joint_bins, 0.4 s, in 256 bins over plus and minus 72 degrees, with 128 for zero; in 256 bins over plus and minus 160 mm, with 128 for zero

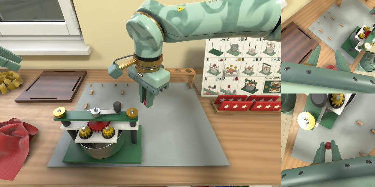R joints 127 13 -105 94 -95 96 96, 478 -17 993, 0 0 -100, 75 66 0, 17. L joints 136 72 -107 89 153 -93 -16, 540 367 1090, 29 -53 -80, -87 -48 0, 42. Torso joints 239. Base. Head 0 42. Camera 193 0 1279, 74 0 -67, 0 -100 0

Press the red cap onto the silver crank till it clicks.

141 115 136 113 136 143 120 0 128 128 128 128 128 128 128 97 128 128 128 128 128 128
